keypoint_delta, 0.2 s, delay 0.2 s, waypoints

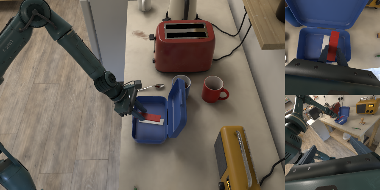R -443 643 15, 42 36 83, 85 17 -51, 110. L -26 870 562, 59 80 -13, -22 0 -98, 27. Camera 961, -2 80 60, 100 3 0

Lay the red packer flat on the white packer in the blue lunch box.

R500500500 L514542524505501525494500473
